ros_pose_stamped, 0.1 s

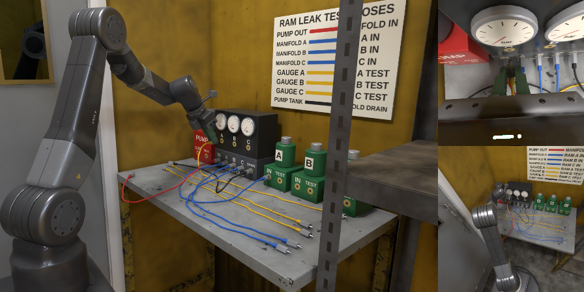R 665 233 127, 53 1 -85, 3 -100 0, 13. Base. Camera -31 -711 376, 59 77 -23, 79 -61 0
pose: {position: {x: 0.6653, y: 0.2327, z: 0.1273}, orientation: {x: -0.961, y: -0.015, z: -0.278, w: 0.003}}
gripper: {position: 0.0128}
base: {forward: 0.0000, left: 0.0000, turn_left: 0.000}

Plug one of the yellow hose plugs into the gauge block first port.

pose: {position: {x: 0.6690, y: 0.2334, z: 0.1274}, orientation: {x: -0.960, y: -0.016, z: -0.278, w: 0.004}}
gripper: {position: 0.0000}
